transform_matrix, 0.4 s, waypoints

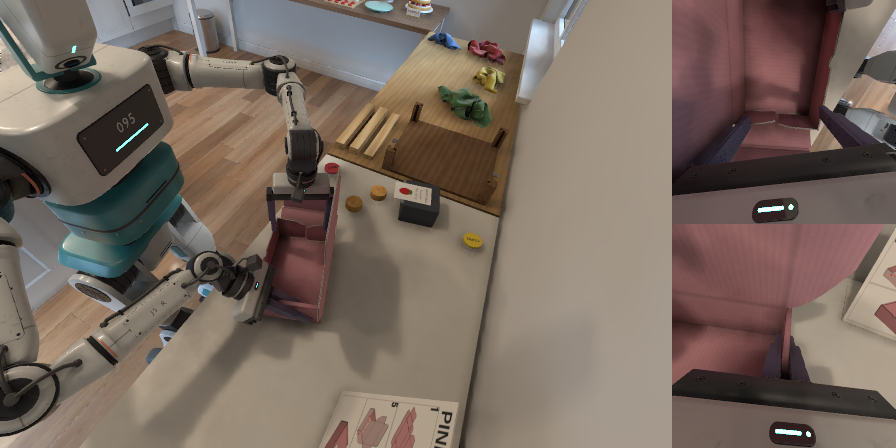R 565 -147 31, 80 9 -60, 11 -99 0, 9. L 481 67 89, -3 -1 -100, -94 -35 3, 128. Base. Camera 652 -439 740, -9 63 -77, 97 24 8
right matrix: 0.591 0.114 0.798 0.565 0.069 -0.993 0.091 -0.147 0.803 0.002 -0.595 0.031; gripper: 0.009
left matrix: 0.349 -0.937 -0.028 0.481 -0.937 -0.349 -0.008 0.067 -0.002 0.029 -1.000 0.089; gripper: 0.128
base: 0.000 0.000 0.000

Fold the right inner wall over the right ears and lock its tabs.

right matrix: 0.584 0.114 0.803 0.563 0.068 -0.993 0.091 -0.147 0.809 0.001 -0.588 0.005; gripper: 0.024
left matrix: 0.353 -0.935 -0.023 0.482 -0.936 -0.353 -0.002 0.068 -0.006 0.022 -1.000 0.075
